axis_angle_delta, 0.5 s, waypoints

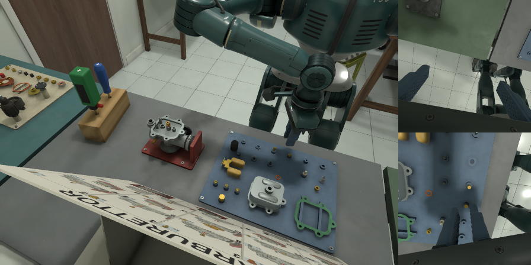R 369 -42 81, 0 0 -100, -95 -32 0, 18. L 331 366 308, 0 0 -100, 0 -100 0, 110. Base. Camera 861 -113 563, -63 -25 -73, -37 93 0

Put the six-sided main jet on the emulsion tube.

right position: -0.6 2.1 -3.1; rotation: 0.02 0.01 1.00 10.5
left position: 0.0 0.0 0.0
base: 0.0 0.0 0.0
